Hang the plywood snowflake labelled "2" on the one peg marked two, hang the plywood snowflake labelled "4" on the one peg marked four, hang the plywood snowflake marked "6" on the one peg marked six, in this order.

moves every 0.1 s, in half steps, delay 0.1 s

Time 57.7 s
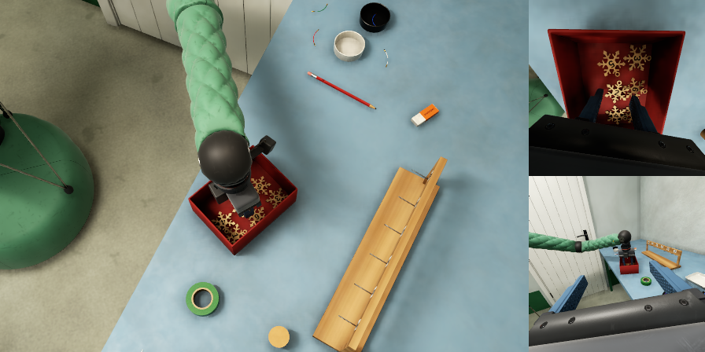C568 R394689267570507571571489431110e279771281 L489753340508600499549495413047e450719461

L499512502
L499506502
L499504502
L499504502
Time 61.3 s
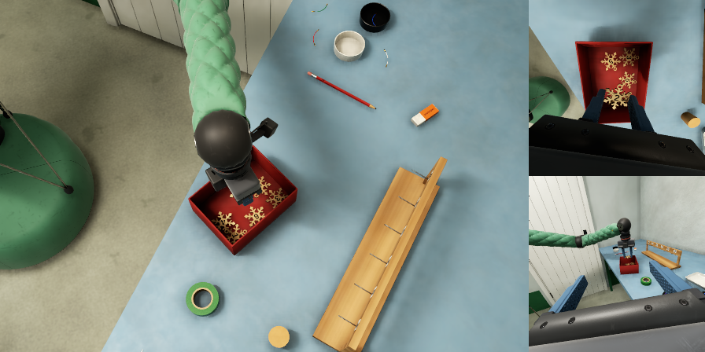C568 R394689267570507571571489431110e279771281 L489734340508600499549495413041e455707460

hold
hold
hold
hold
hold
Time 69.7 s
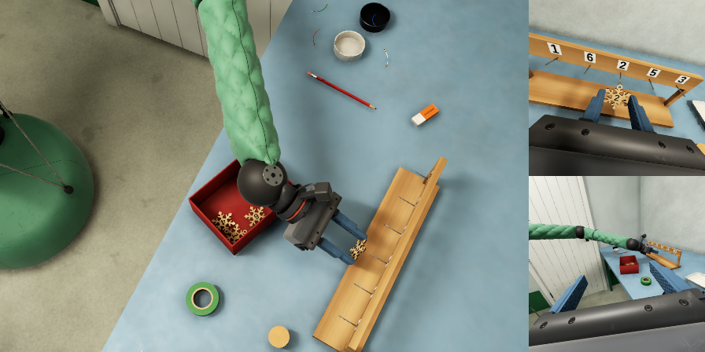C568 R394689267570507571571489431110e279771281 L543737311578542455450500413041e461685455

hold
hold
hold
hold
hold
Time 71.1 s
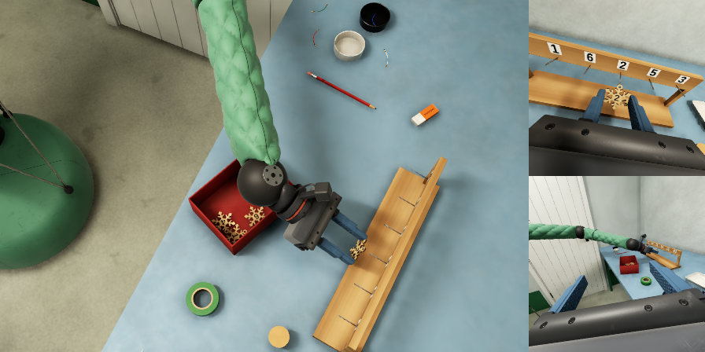C568 R394689267570507571571489431110e279771281 L543737311578542455450500413041e461685455

hold
hold
hold
hold
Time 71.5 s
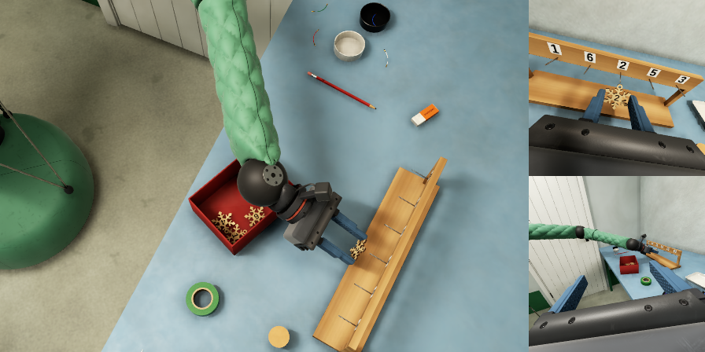C568 R394689267570507571571489431110e279771281 L543737311578542455450500413041e461685455

hold
hold
hold
hold
hold
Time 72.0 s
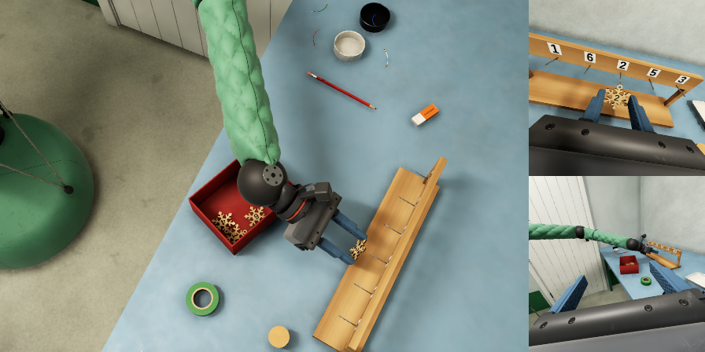C568 R394689267570507571571489431110e279771281 L543737311578542455450500413041e461685455

hold
hold
hold
hold
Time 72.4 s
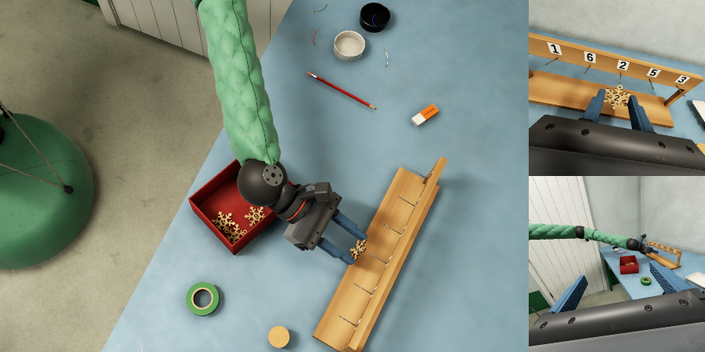C568 R394689267570507571571489431110e279771281 L543737311578542455450500413041e461685455

hold
hold
hold
hold
L501498498
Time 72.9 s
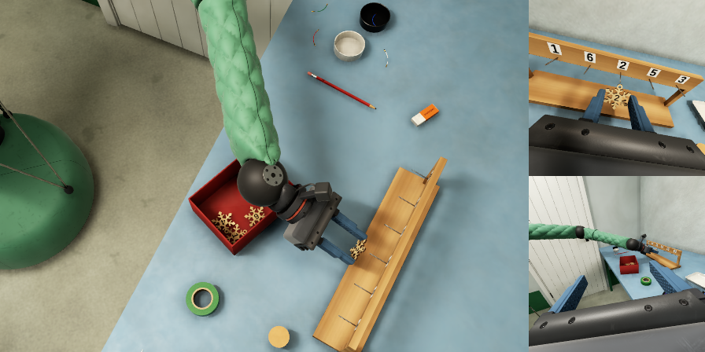C568 R394689267570507571571489431110e279771281 L543737311578542455450500413041e461685455

L507498495
L507498495
L505496497
L505496497
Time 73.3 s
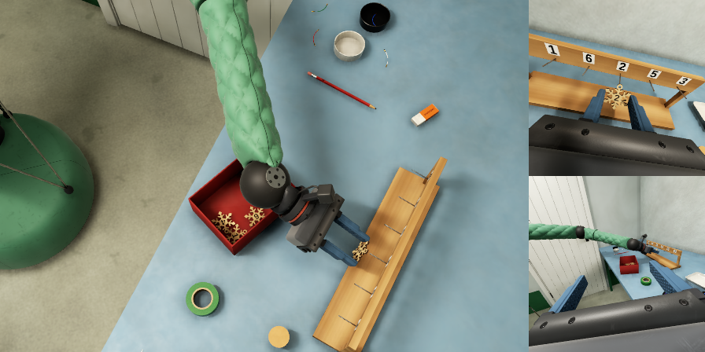C568 R394689267570507571571489431110e279771281 L544737310578543455450500413041e461685453

L504498498
L504498498
L504498498
L505498497
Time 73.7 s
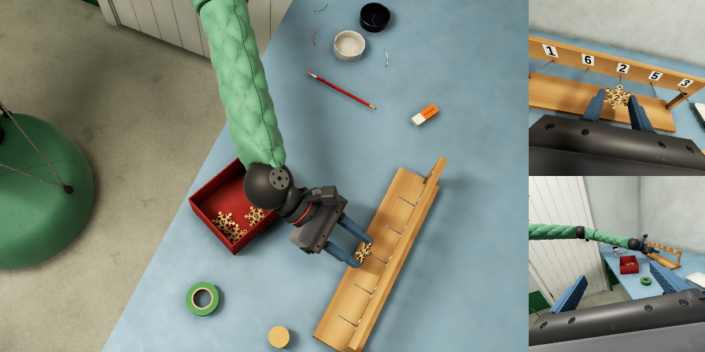C568 R394689267570507571571489431110e279771281 L545737310578542455450500413041e461685452

L507500495
L509500495
L511500493
L511498493
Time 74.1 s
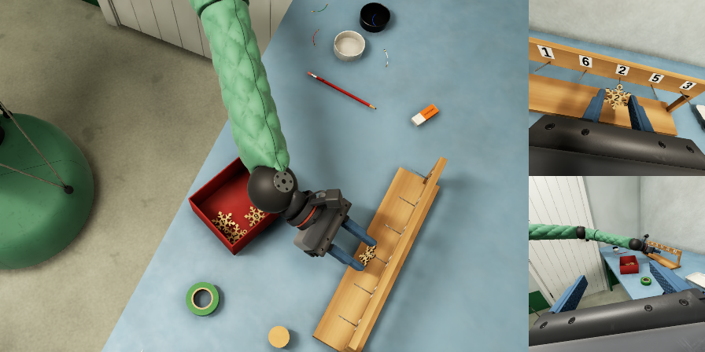C568 R394689267570507571571489431110e279771281 L547737308578543455450500413041e461686450

L509498495
L507498498
hold
hold
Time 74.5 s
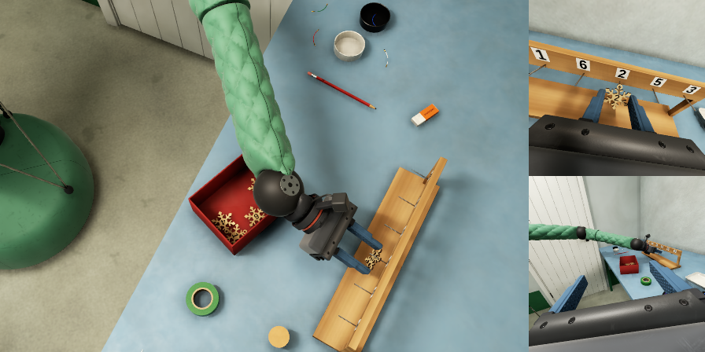C568 R394689267570507571571489431110e279771281 L550738307578543455450500413041e461686448

L499496502
hold
hold
hold
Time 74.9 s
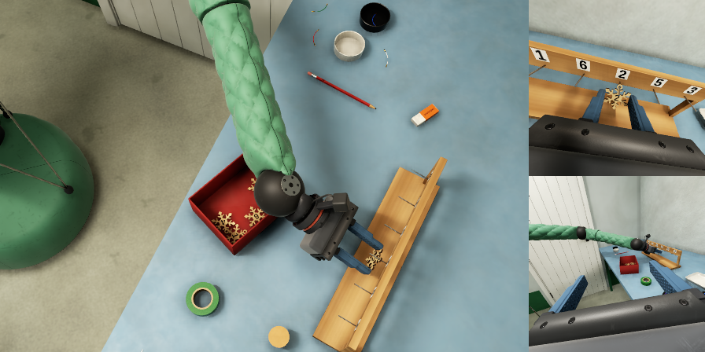C568 R394689267570507571571489431110e279771281 L550738307578542455450500413041e461686448

hold
hold
hold
hold
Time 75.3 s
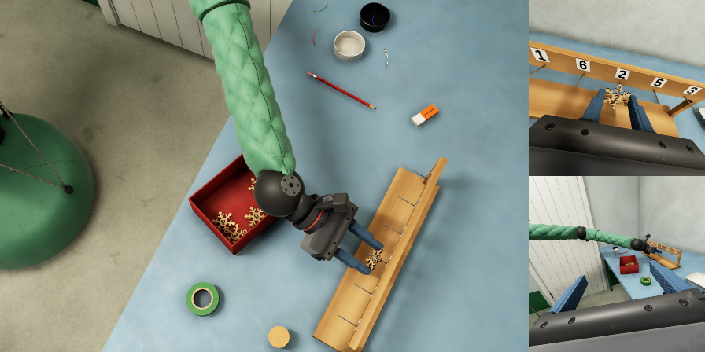C568 R394689267570507571571489431110e279771281 L550738307578542455450500413041e461686448

hold
hold
hold
hold
hold
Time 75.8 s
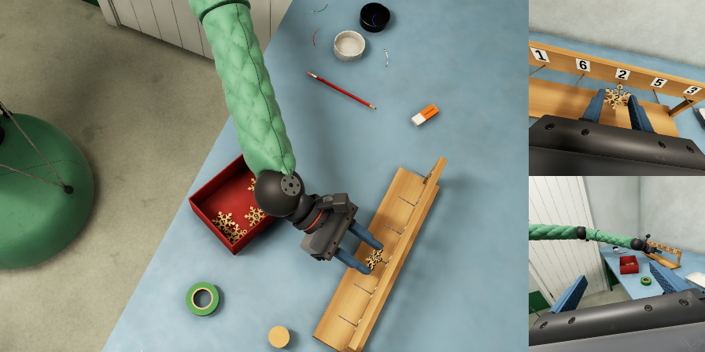C568 R394689267570507571571489431110e279771281 L550738307578542455450500413041e461686448

hold
hold
hold
hold
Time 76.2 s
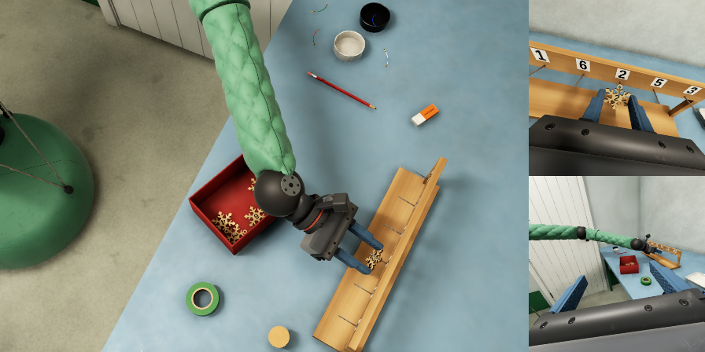C568 R394689267570507571571489431110e279771281 L550738307578542455450500413041e461686448

hold
hold
hold
hold
hold
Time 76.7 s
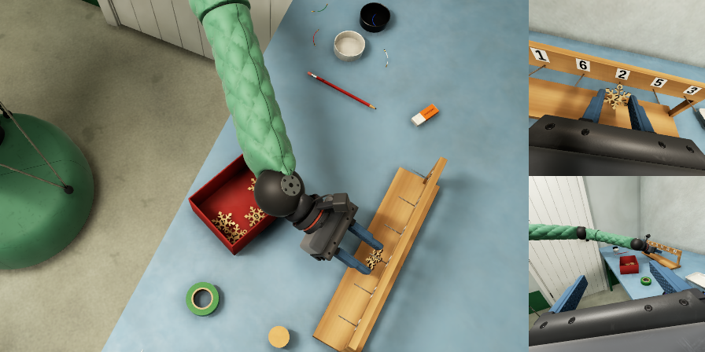C568 R394689267570507571571489431110e279771281 L550738307578542455450500413041e461686448

hold
hold
hold
hold
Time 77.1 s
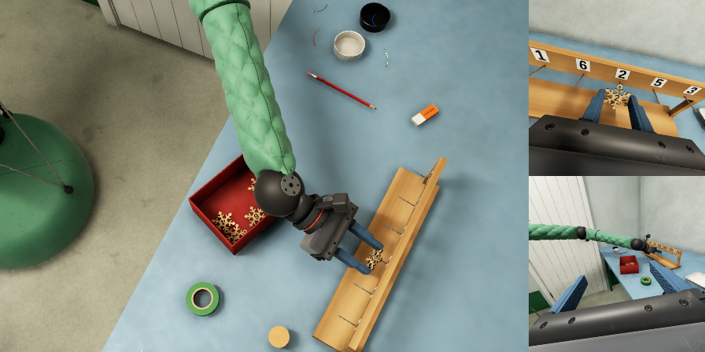C568 R394689267570507571571489431110e279771281 L550738307578542455450500413041e461686448

hold
hold
hold
hold
hold
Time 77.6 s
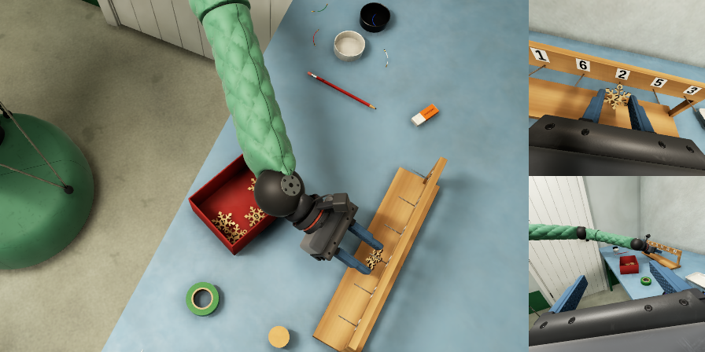C568 R394689267570507571571489431110e279771281 L550738307578542455450500413041e461686448

hold
hold
hold
hold
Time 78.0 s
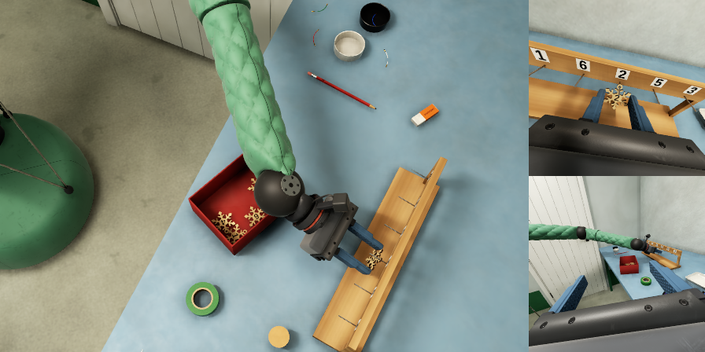C568 R394689267570507571571489431110e279771281 L550738307578542455450500413041e461686448

hold
hold
hold
hold
hold
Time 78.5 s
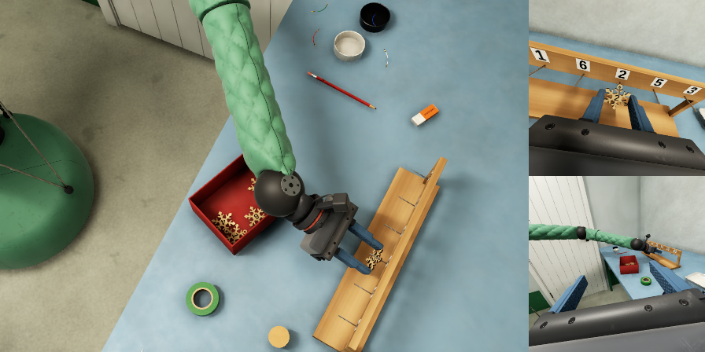C568 R394689267570507571571489431110e279771281 L550738307578542455450500413041e461686448

hold
hold
L499496502500500500510
hold
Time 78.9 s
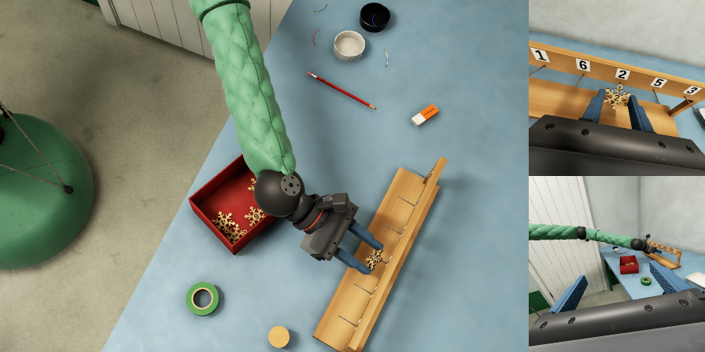C568 R394689267570507571571489431110e279771281 L550738307578543455450500413041e461686448

hold
L497498500
hold
L495496503
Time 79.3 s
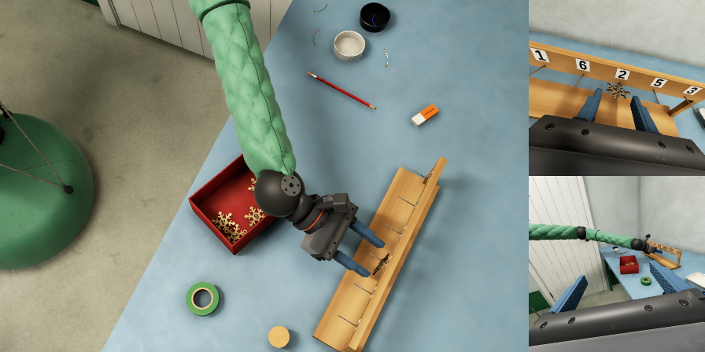C568 R394689267570507571571489431110e279771281 L550738307578543455450500413051e461686448

L488492508
L477486515e502498501
L466482519e501492514
L460478524507504504500
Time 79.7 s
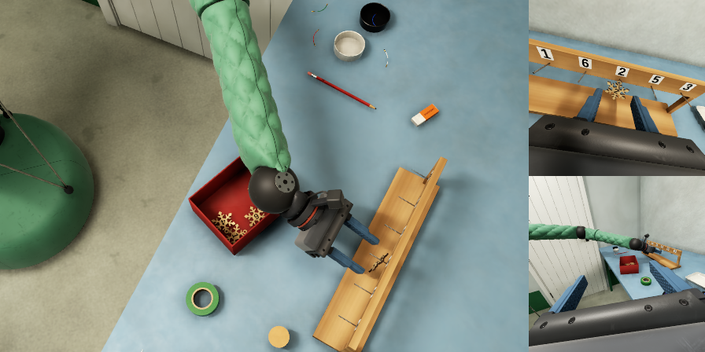C568 R394689267570507571571489431110e279771281 L547737309578542455450500413051e461686450

L453480526518506507496
L453482523527508512500
L454492522533510514500
L455490520534512515500
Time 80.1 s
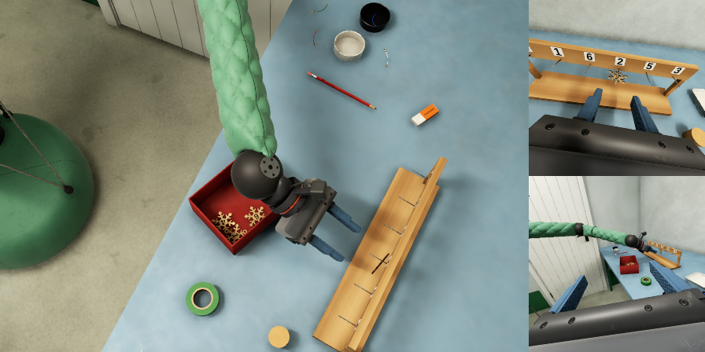C568 R393689267570507571571489431110e279771281 L537734314574553458446509416047e462679456

L455494520533514517496e504454485
L455494520533516517500e503454487
L455496520533516517496
L454498522533516519500
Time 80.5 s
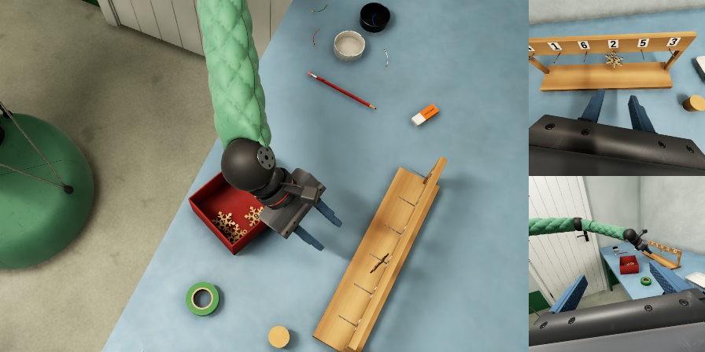C568 R394689267570507571571489431110e279771281 L528733318563569465436521426039e463668457

L454496519532516518496
L454498522530518520500
L452500520530518520500
L451500522529520521500
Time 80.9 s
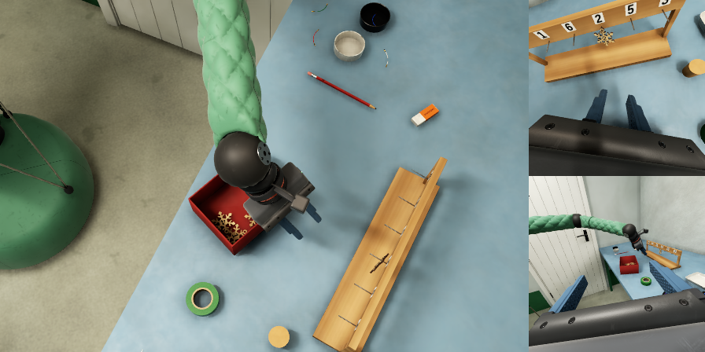C568 R394689267570507571571489431110e279771281 L519734322550583476425527440035e463662457

L449502521528520520500
L451502522526520522500
Re504498498 L449506521525520523497e499494473
L448506522523522522500
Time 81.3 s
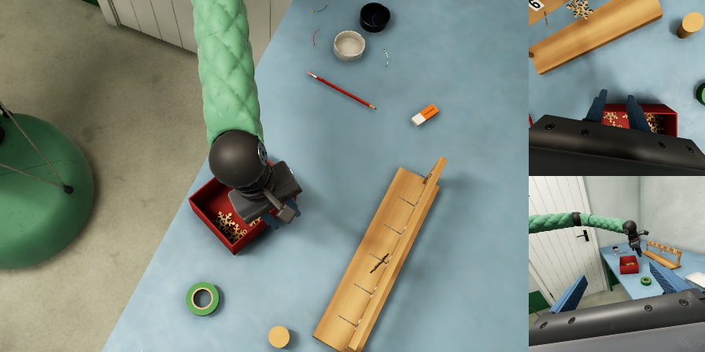C568 R394689267570507571571489431110e279771281 L509735326534593487413526458035e463658456

L448506522523522522500
L444508524522522523500
L441512524521522525500
L437518526521522525500
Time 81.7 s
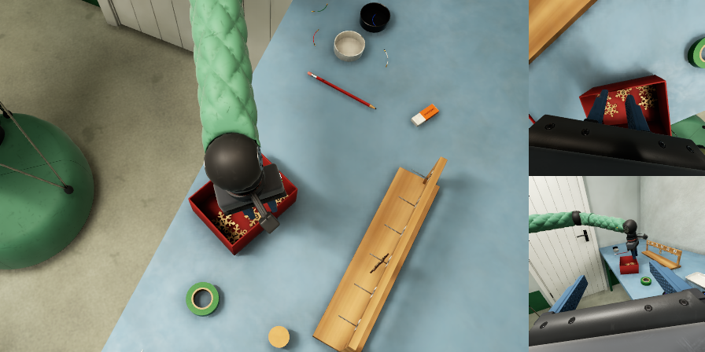C568 R394689267570507571571489431110e279771280 L498737331517599499404516476032e463657454

L437522526518520522500
L438530525512514517500
L444538524507508511500
L458544517
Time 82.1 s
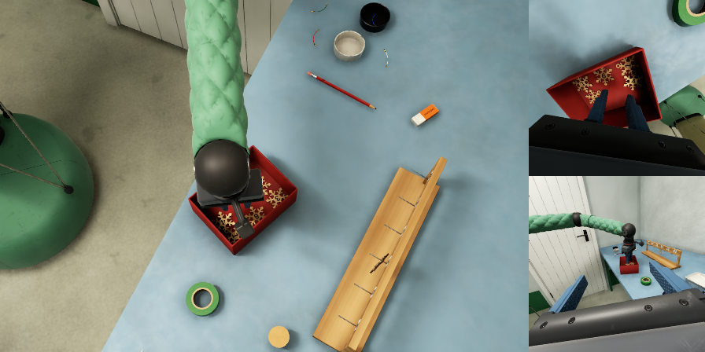C568 R394689267570507571571489431110e279771280 L485743336503600508401504490032e463659454

L471544513e500522487
L484538507
L493528502
L497518500
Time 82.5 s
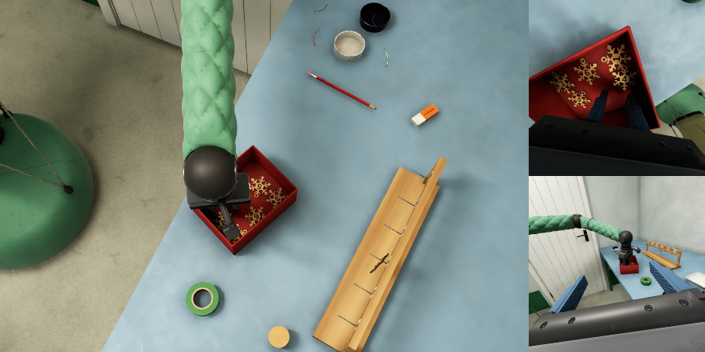C568 R394689267570507571571489431110e279771280 L480752338503600509401503490032e463662455

hold
hold
hold
hold
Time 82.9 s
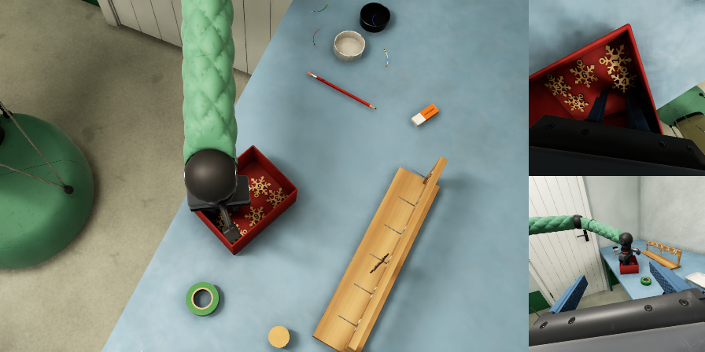C568 R394689267570507571571489431110e279771280 L480754338502600509401503490032e463664455

hold
hold
hold
hold
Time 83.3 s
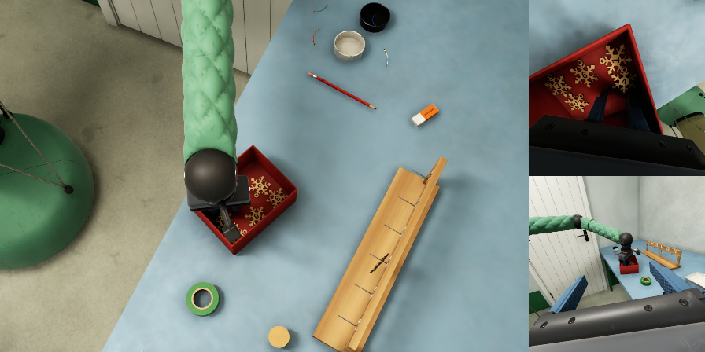C568 R394689267570507571571489431110e279771280 L480754338502600509401503490032e463664455

hold
hold
hold
hold
hold
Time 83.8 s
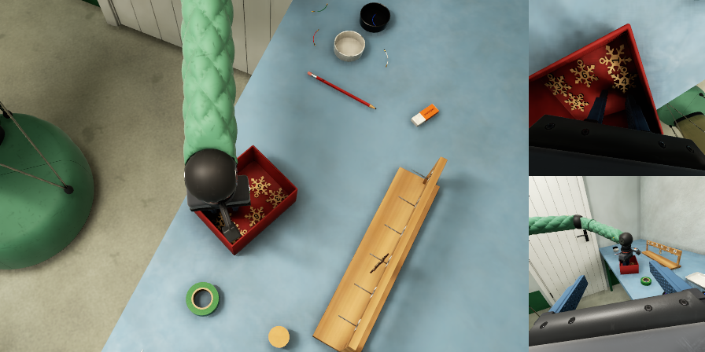C568 R394689267570507571571489431110e279771280 L480754338502600509401503490032e463664455

hold
hold
hold
hold
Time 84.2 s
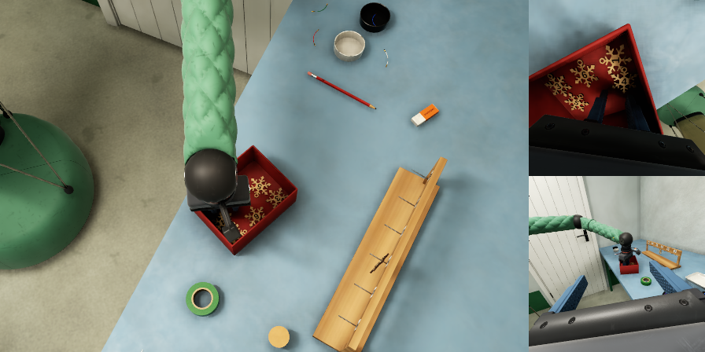C568 R394689267570507571571489431110e279771280 L480754338502600509401503490032e463664455

hold
hold
hold
hold
hold
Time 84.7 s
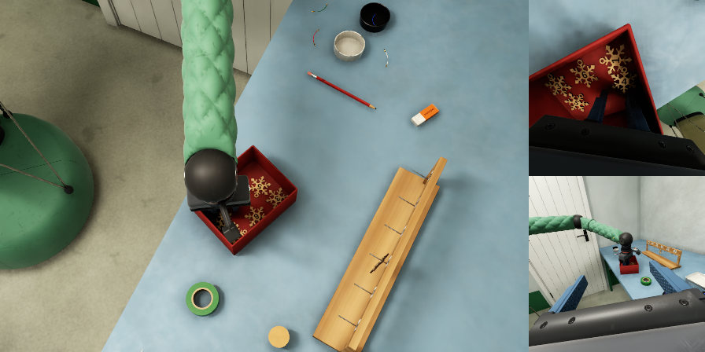C568 R394689267570507571571489431110e279771280 L480754338502600509401503490032e463664455

hold
hold
hold
hold
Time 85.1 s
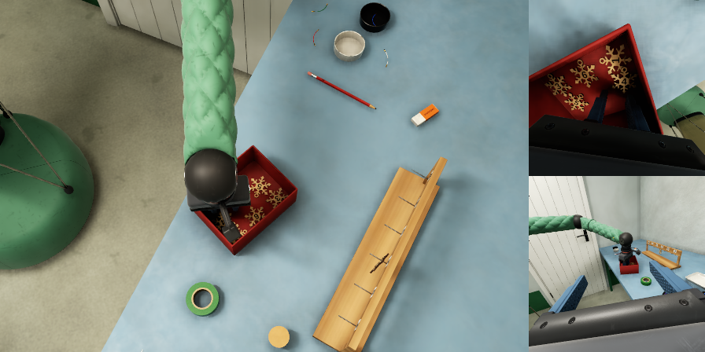C568 R394689267570507571571489431110e279771280 L480754338502600509401503490032e463664455

hold
hold
hold
hold
hold
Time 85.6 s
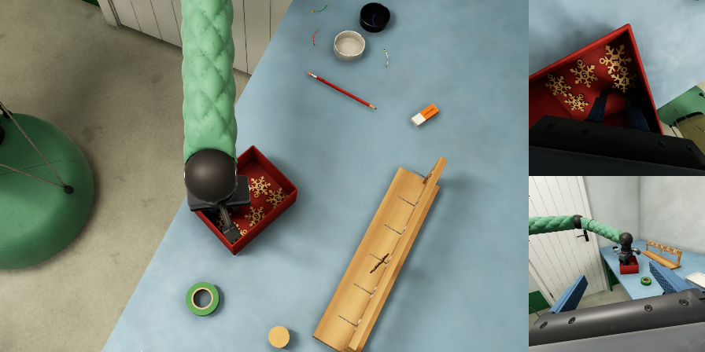C568 R394689267570507571571489431110e279771280 L480754338502600509401503490032e463664455

hold
hold
hold
hold
